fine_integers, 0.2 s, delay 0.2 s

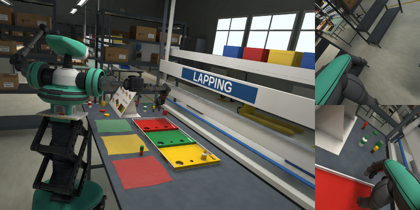R 312 -636 974, 0 1 -100, 96 28 1, 54, tips 15 13 125, 24 81 126, 7 81 125, -10 40 66, -21 39 60. L 438 319 1311, 0 0 -100, -100 0 0, 96, tips 15 12 123, 21 -106 124, 4 -106 125, -13 -107 122, -28 -104 102. Base. Camera -1401 -720 1491, 96 5 -27, 9 -99 11
31193,-63578,97412,-18757,-25140,-198,5365,1531,1265,12483,2355,8110,12586,665,8149,12536,-963,3999,6604,-2122,3902,5976,43806,31947,131123,-22200,22211,-48,9600,1502,1200,12308,2111,-10566,12423,401,-10620,12530,-1255,-10691,12154,-2814,-10437,10222,0,0,0

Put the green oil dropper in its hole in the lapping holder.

37434,-59989,97304,-15539,-27245,-128,5337,1539,1275,12485,2351,8050,12588,662,8165,12537,-966,4005,6587,-2131,3924,5921,43793,31938,131129,-22202,22214,-45,9600,1502,1201,12308,2111,-10566,12423,401,-10620,12530,-1255,-10691,12154,-2815,-10437,10222,1,-1,1
